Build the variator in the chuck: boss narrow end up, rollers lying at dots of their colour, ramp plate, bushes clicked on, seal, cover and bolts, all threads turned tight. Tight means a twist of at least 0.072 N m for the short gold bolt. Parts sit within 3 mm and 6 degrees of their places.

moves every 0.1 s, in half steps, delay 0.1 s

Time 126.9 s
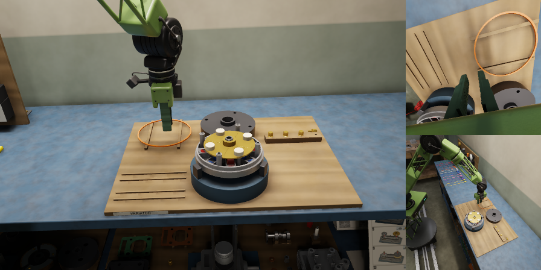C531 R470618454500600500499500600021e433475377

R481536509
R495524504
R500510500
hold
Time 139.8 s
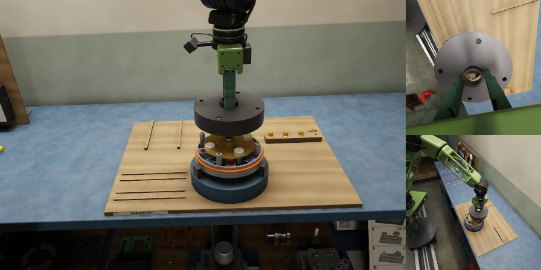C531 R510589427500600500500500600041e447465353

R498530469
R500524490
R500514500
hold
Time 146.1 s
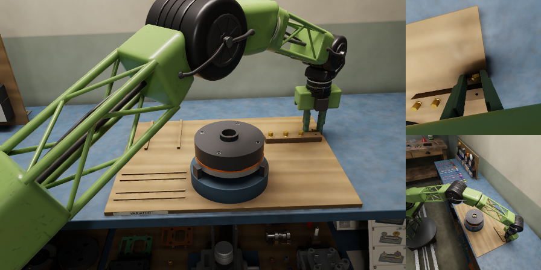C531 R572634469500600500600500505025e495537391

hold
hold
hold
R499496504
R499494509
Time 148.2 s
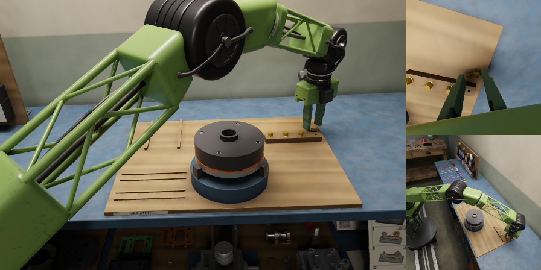C531 R572630472500600500584500553034e494537392

R504494501500438500500
R504496501500438500500
R504496501500438500500
R504494501500438500500
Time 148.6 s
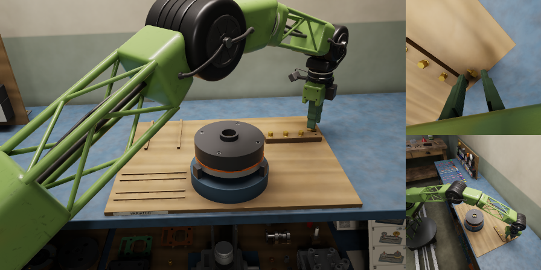C531 R573629472500600500546500589031e495537391

R506496499500438500497
R506496499500444500500
R504498501500454500500
R504504501500472500500
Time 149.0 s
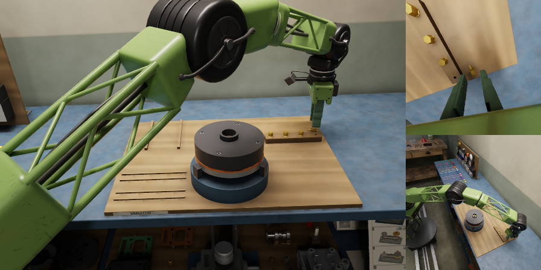C531 R574628471500600500509500600028e495538391

R503510500500486500500
R502508501
hold
hold
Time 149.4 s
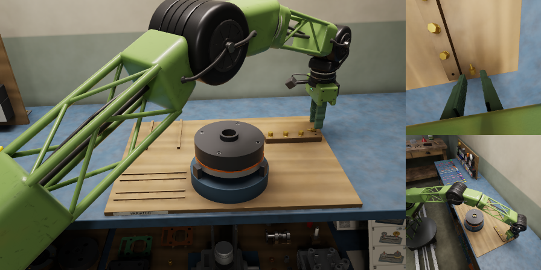C531 R575629472500600500495500600028e496539392

hold
hold
R498502499500500510500
R497506498499502519495
R500520497499502526500
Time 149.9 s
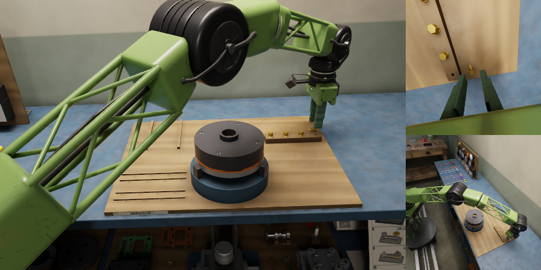C531 R574629472498600500495500600028e496541392

R496526499499502529492
R496526499499502522500
R496520499
R498508499
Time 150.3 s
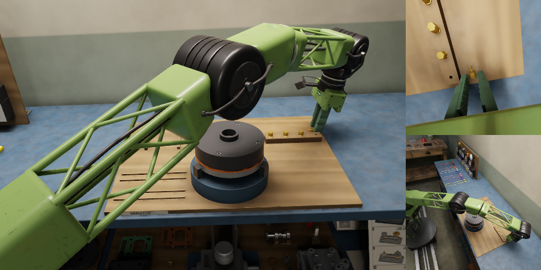C531 R574634471480598499497500600019e504556393

hold
R500504500500500500480
R500502500
hold
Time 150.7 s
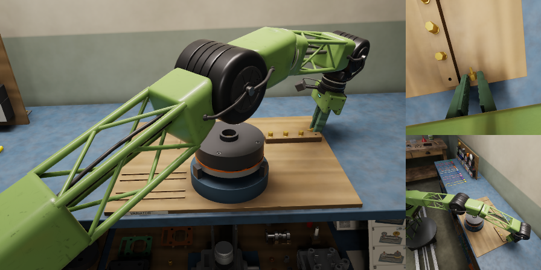C531 R574635471479598499497500600014e504557393

hold
hold
hold
R500486500
R497466498496504495500
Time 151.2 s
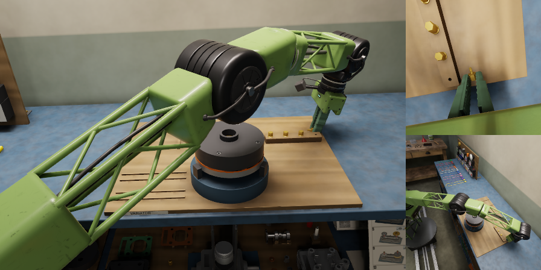C531 R574635471479598499497500600013e504557393

R480442486482516487500
R464428474470526481500
R451430465460530476500
R446440459457532471500
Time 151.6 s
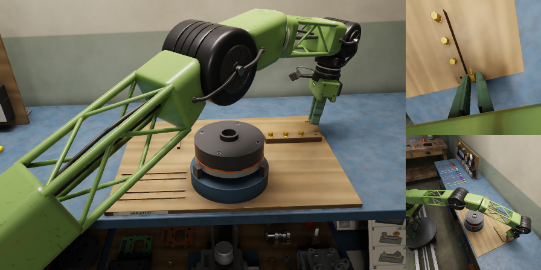C531 R570624468487599490508511599013e498546393

R443452459454532467500
R445456460457532464500
R446462462459530461500
R448462460463526456500
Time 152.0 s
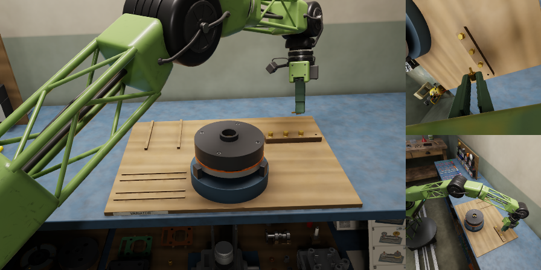C531 R559614460503592461536535587013e484532397

R446464462463524452500
R445466463465520450500
R445466463467516447500
R446466462470512446500
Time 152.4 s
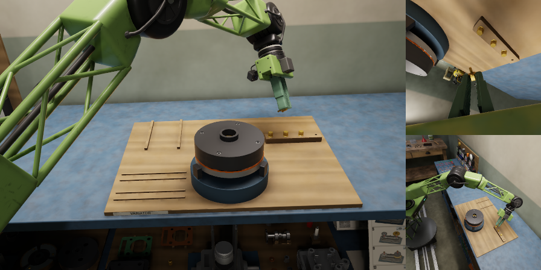C531 R547606451522575437563538568013e470522401

R444466462472506443500
R439470461473502441500
R433468459475496443500
R431470458478490445500
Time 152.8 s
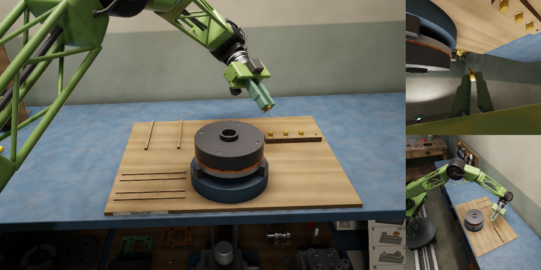C531 R535599443544546423579521558013e457514404

R431478458481484452500
R438486463482482460500
R457502477487488476500
R478512489493494490500
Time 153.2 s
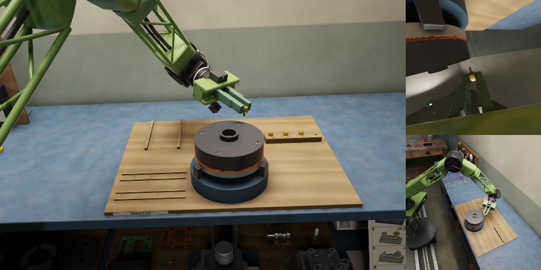C531 R522594434564516424576501565013e445507405

R495512497
R498504499498500499500
hold
hold
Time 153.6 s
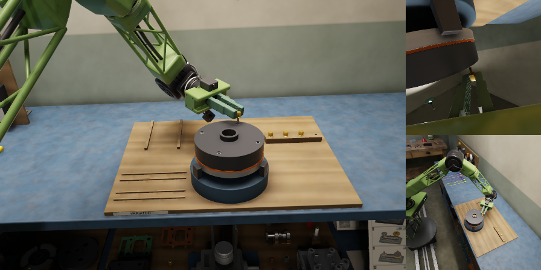C531 R519596433566510426575500566013e443508406

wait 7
R500502500501500498500
R500508500501500496500
R500510500
R500512500500500497500
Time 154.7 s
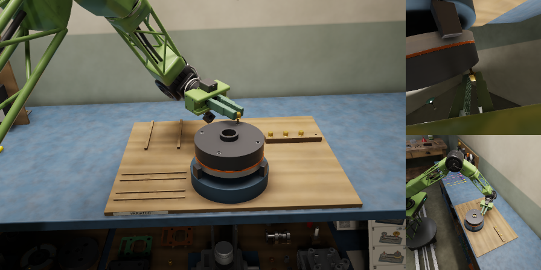C531 R519597433566509426575499567013e443508407

R500512497
R500512500
R500510500
hold
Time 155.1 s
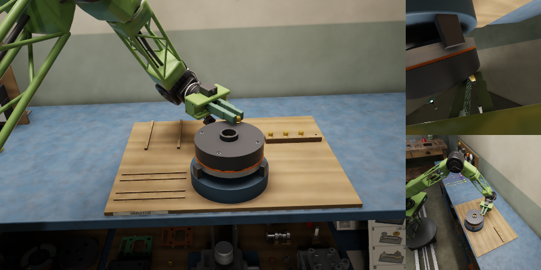C531 R519600433566508426575498566013e444510408

hold
R500502500500500500511
hold
hold
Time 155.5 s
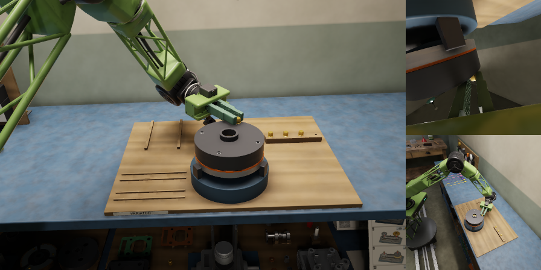C531 R519600433566508426575498567017e444510408

R500498500
hold
R500490500503502500500
R500478500
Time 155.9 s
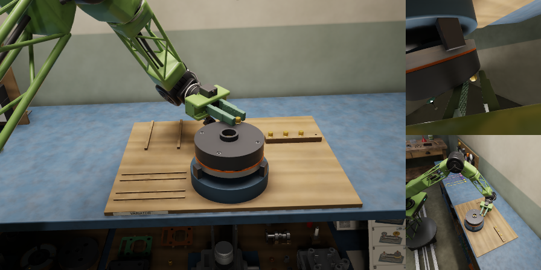C531 R519600433566508426575498566024e444510408

R500476500507502507500
R500486500510502520500
R498494499513504537500
R498500499517504549500
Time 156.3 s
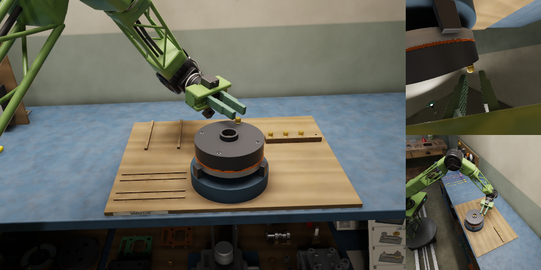C531 R519596433563519425576502565024e443506405

R497506500522502555500
R496506502524498556500
R496506502528496554500
R497506505529492553500
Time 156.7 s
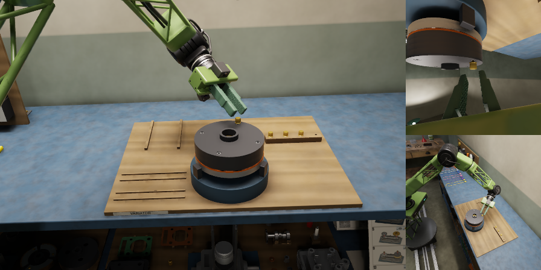C531 R518597433549553431571522567024e444496396

R497506505529490548500
R495508504532488545500
R495506504533488543500
R497504505534486539500
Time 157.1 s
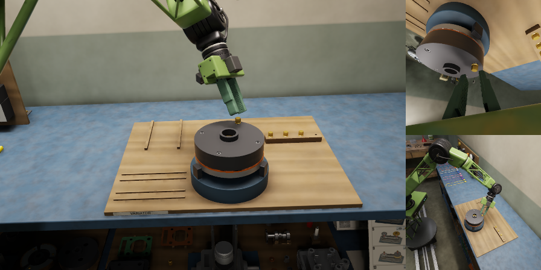C531 R517598434530581449557528577024e447487384

R498506506534484534500
R497504505537484531500
R497502505537486527500
R497504505535486523500
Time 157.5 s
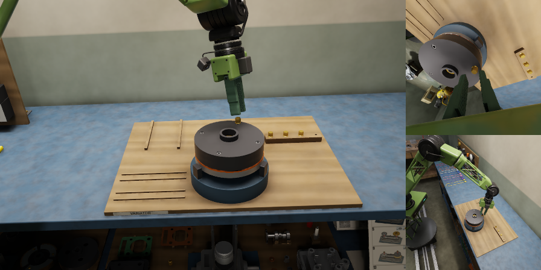C531 R516599435512596474541519589024e451479373

R498502503533486519500
R498502503530488514503
R498504503520492510503
R499508502511496505503
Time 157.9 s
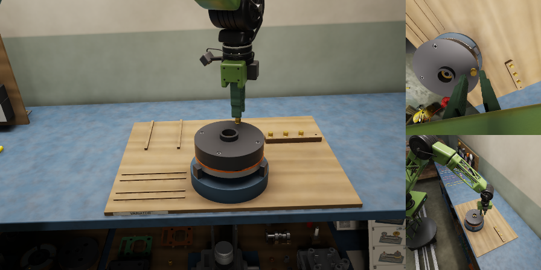C531 R516600436501600498530501595027e453474363

hold
hold
hold
hold
R500510500500502500497
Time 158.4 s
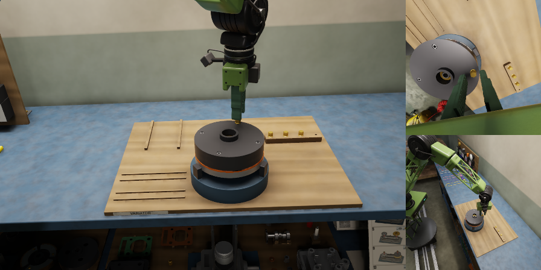C531 R516601436500600500530500596027e454474362

R500518500500502500495
R500520500500502500500
R498516499
R500510500
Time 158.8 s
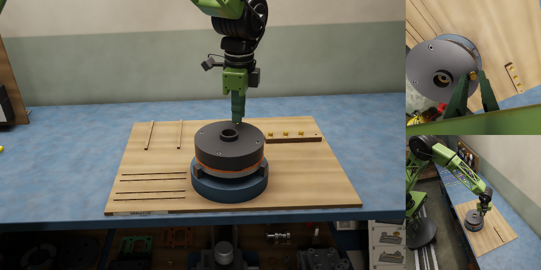C531 R516604436500600500531500595022e455475363

hold
hold
R500500500500500500486
hold
